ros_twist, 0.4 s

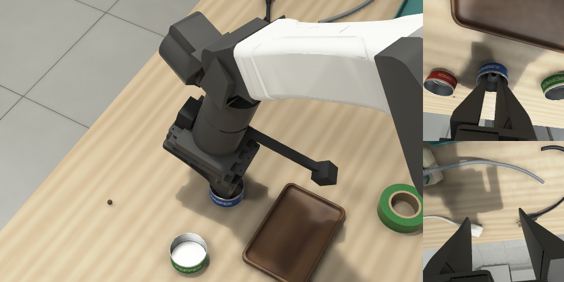R 394 -294 122, 3 2 -100, -7 100 2, 75. L 365 187 17, 24 1 -97, -1 100 0, 17. Camera 178 572 691, 29 -52 -80, -87 -49 1

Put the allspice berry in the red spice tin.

right_twist: {linear: {x: 0.000, y: 0.000, z: 0.000}, angular: {x: 0.00, y: 0.00, z: 0.00}}
right_gripper: {position: 0.075}
left_twist: {linear: {x: -0.004, y: 0.004, z: 0.036}, angular: {x: 0.01, y: 0.04, z: 0.01}}
left_gripper: {position: 0.017}
